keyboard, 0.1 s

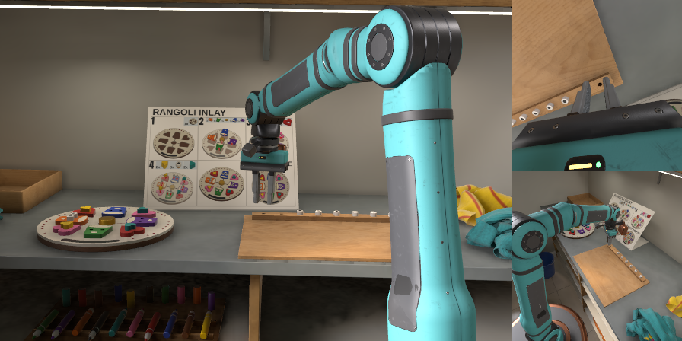R 24 339 1383, -1 100 0, -97 -1 24, 23. Camera 404, 0 19 98, 100 -2 0

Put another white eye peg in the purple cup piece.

> d19 f2 w4
